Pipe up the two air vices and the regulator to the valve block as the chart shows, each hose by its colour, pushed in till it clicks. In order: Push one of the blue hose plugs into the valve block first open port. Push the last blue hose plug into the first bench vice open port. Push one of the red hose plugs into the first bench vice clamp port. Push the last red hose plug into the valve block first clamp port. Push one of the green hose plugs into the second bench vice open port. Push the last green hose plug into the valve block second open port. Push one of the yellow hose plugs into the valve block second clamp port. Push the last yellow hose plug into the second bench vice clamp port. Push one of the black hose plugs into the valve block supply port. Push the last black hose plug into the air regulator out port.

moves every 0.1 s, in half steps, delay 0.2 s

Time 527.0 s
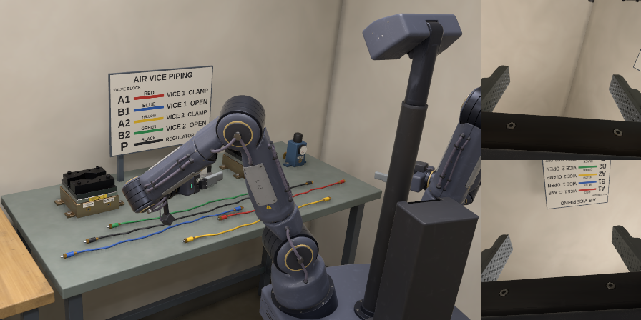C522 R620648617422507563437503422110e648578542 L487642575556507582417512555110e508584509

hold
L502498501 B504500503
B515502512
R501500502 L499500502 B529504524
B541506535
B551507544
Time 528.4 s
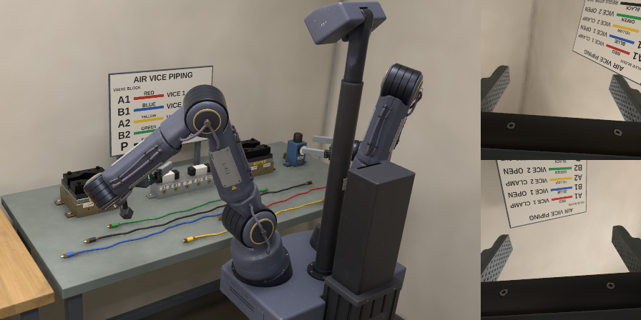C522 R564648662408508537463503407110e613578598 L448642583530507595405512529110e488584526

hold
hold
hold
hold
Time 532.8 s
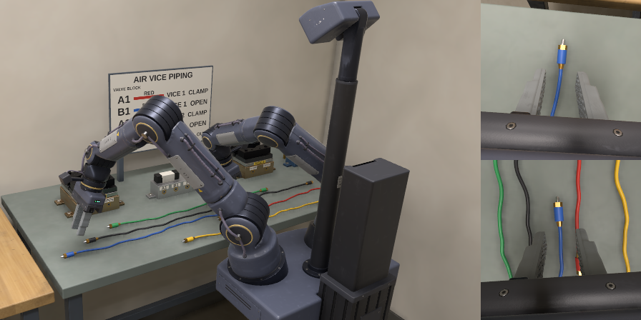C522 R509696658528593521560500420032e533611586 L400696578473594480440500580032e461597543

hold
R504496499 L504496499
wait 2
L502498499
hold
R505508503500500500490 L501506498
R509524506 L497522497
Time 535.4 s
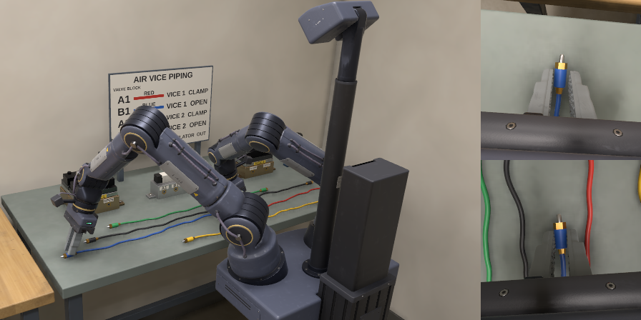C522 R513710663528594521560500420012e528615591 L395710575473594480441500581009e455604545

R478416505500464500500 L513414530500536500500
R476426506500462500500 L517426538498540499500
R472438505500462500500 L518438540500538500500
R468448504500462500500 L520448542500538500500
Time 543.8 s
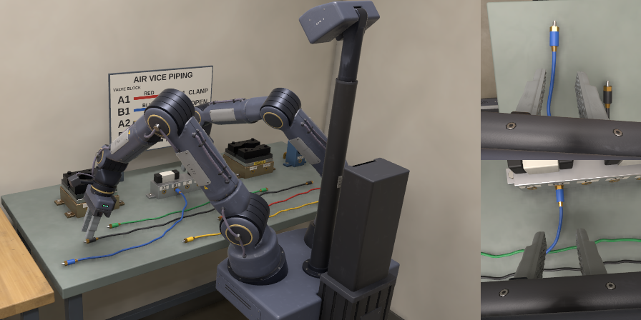C522 R469680668478593529580500560032e537602601 L407696572471594483450500586032e469592539

hold
L493512494499498502500e486510496
L483528485501496502500
L475546479502494501500
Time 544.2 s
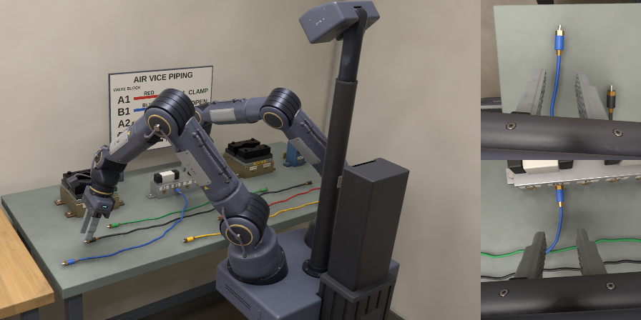C522 R469680668478593529580500559032e537602601 L407697572471594482449500586032e468593539

L471556478500494500500
L476556481
L483548487
L490536491
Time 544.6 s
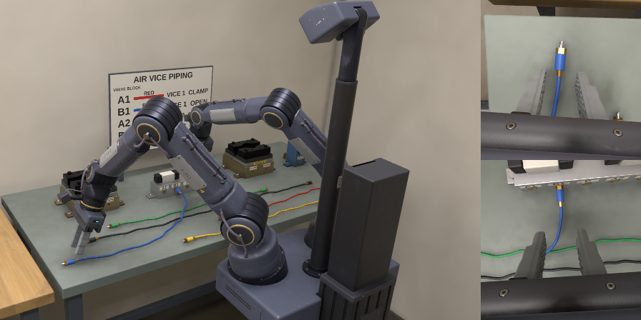C522 R469680668478593529580500560032e537602601 L400709567471594482446500584032e460599541

L495522495
L501510498
hold
hold
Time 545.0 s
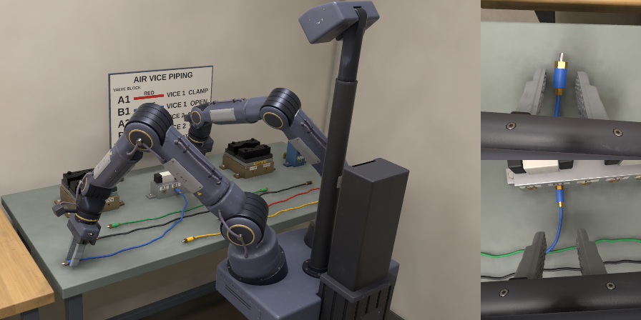C522 R469680668478593529580500560032e537602601 L398714566471594482446500584032e457602542

L502498499500500500468
hold
hold
hold
hold
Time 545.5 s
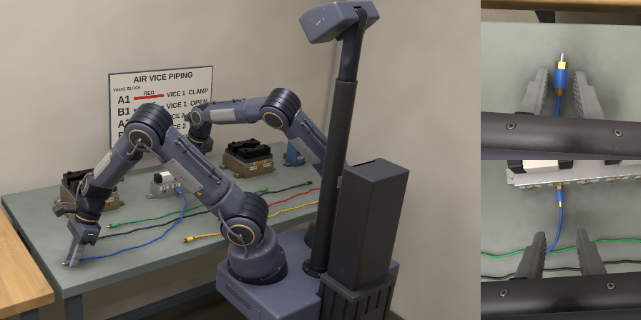C522 R469680668478593529580500560032e537602601 L399714566471594482446500584014e456602542

hold
L502496501
L503476503
L504450507500502500500
L506422516500510500500
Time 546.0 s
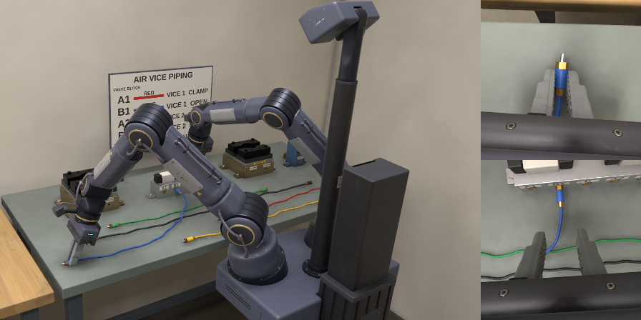C522 R469680668478593529580500560032e537602601 L398714566471594482446500584012e457601541

L508404523500518500500
L511404530500526500500
L512416532500532500500
L513426538500536500500
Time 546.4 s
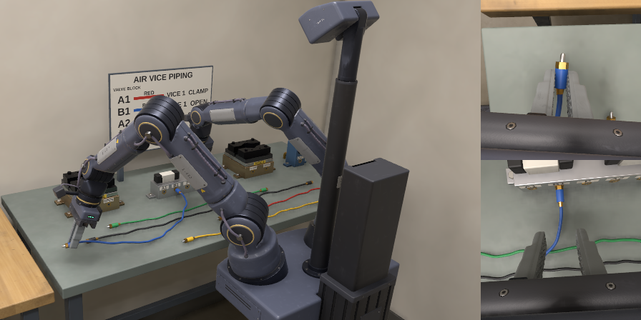C522 R469680668478593529580500559032e537602601 L399696570469594485454500589012e467593538

L515434545500538500500
L518444550500538500500e515492490
L519454555500536500500
L522464559500536500500
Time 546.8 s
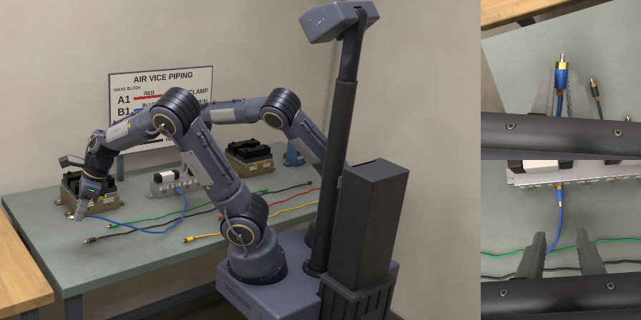C522 R469680668478593529580500559032e537602601 L402683578466594492477500597012e473590536

L524472566500538500500
L527480569500538500500
L528488574500538500500
L528498576500536500500
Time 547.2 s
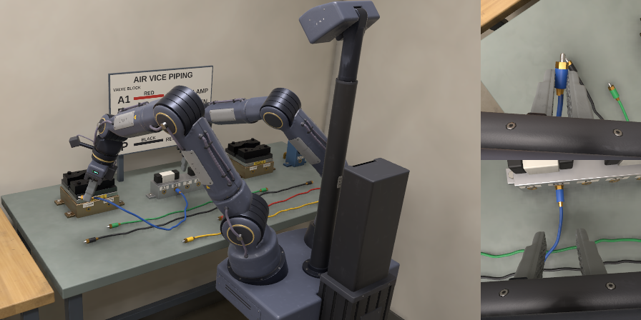C522 R469680668478593529580500559032e537602601 L406674593466594503509500600012e474589536

L527506577500538500500
L522514572500536500500
L521522570502536501500
L517532562502538501500
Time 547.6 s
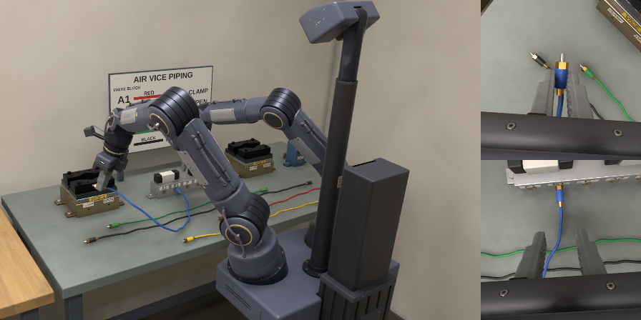C522 R469680668478593529580500560032e537602601 L412675609468594512537501593012e468592541

L513538561500538500500
L510546556500538500500
L507554553502536501500e452544525
L501566550502536501500e447554527
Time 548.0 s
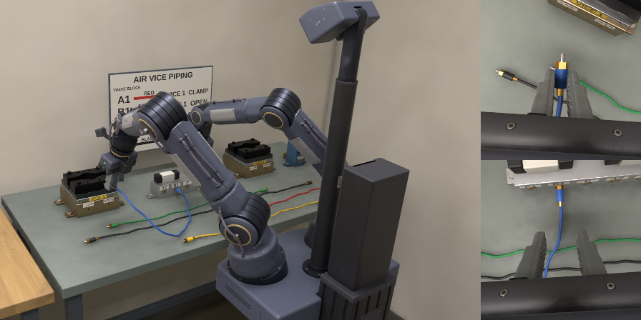C522 R469680668478593529580500560032e537602601 L414682623473594520561500579012e460598546

L496574547500532500500e448560532
L494574540499522502500e456554534
L492570531499510502500
L492554521502504501500
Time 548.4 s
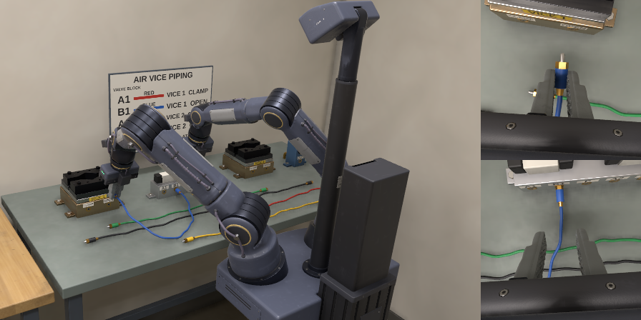C522 R469680668478593529580500560032e537602601 L414698634479594526579500562012e449610553

L495538513
L499518504
hold
hold
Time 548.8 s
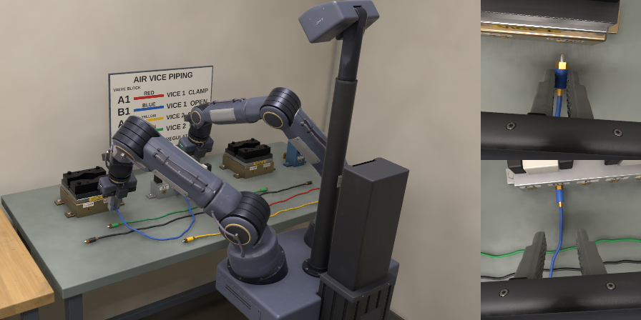C522 R469680668478593529580500560032e537602601 L412709638480594528581500559012e446616557

hold
hold
L501498504498500499500
L497498510
L495498511
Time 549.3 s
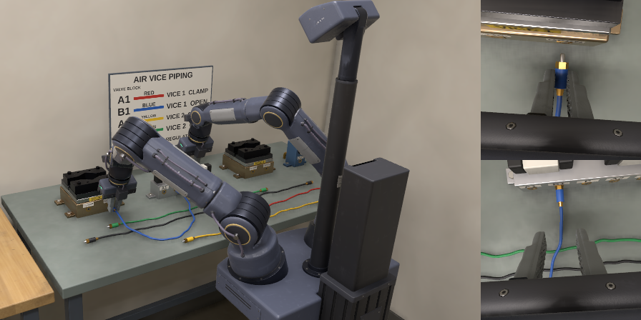C522 R469680668478593529580500560032e537602601 L412709638480594528581500559012e446615557

L495498511
L495498511
L495498513
L490496516
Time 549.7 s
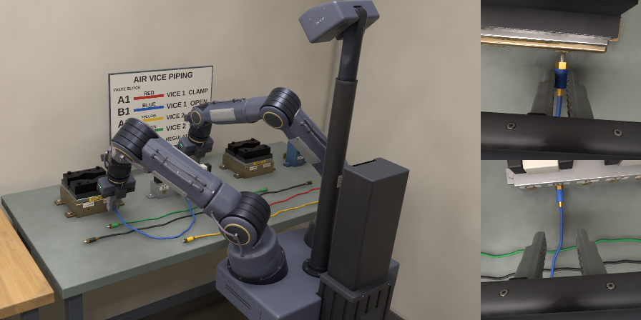C522 R469680668478593529580500560032e537602601 L410710641480594527581500559012e445618560

L489496518
L487496519
L486496521
hold
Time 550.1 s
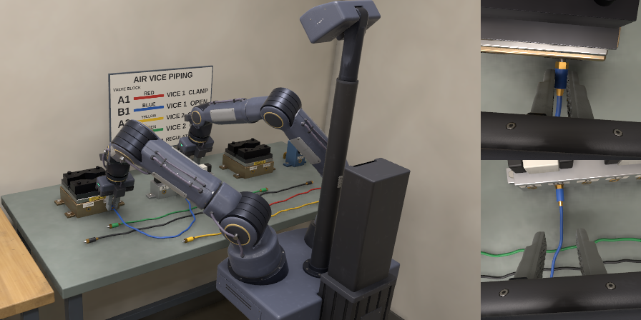C522 R469680668478593529580500560032e537602601 L409709642481595525581500559012e445619561

R502500501
L498496506
L505496497
L505496495
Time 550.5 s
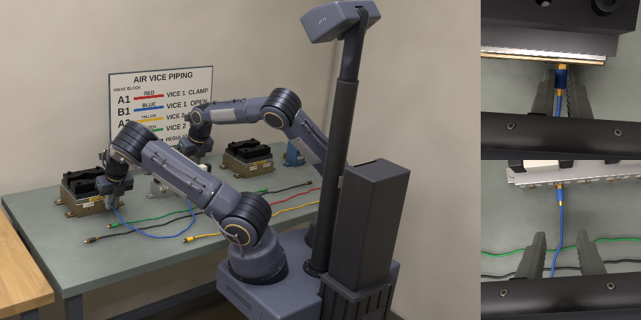C522 R469680668478593529580500560032e537602601 L409710643481595525581500559012e444619562

hold
R505496497500500500500
hold
L507494498500502500520
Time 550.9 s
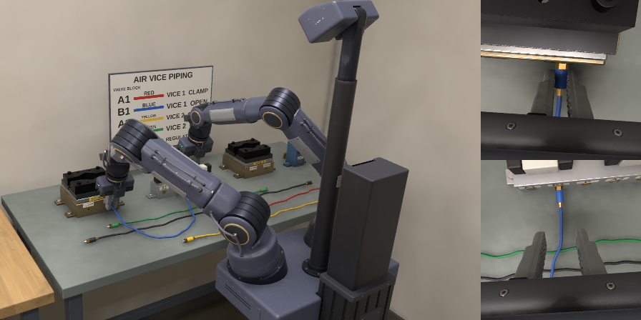C522 R469681668478593529580500559032e537602601 L409710643480594527581500559012e445618561

hold
L507494498500500500500
hold
hold
L501500498
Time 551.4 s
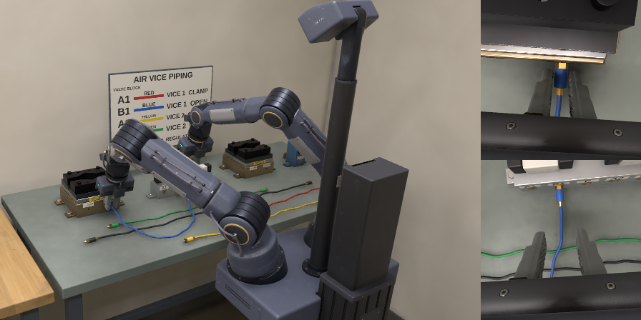C522 R469680668479593529580500559032e537602601 L409709642480594527581500559031e445618561

Re501498511
Re510488525
Re517482538
Re520482542
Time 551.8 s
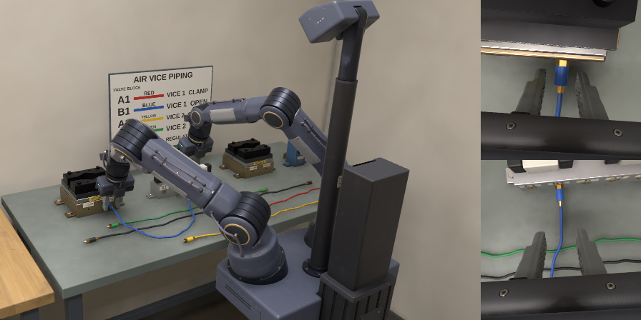C522 R469681668479593529580500560032e538600603 L409709642480594527581500559032e445618560

Re519482544
Re519486544
Re517488546
R515496498 L505492497
